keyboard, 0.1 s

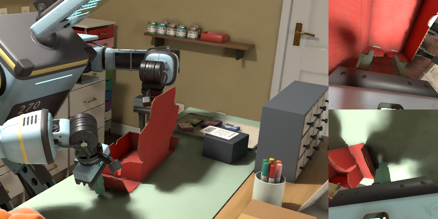R -136 601 1137, 16 92 37, -34 40 -85, 0. L -7 550 1438, 4 100 -2, -92 5 39, 54. Base. Camera 622, 2 31 95, 100 -6 0

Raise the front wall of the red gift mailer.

R> d3 r2 w9 i2 l1
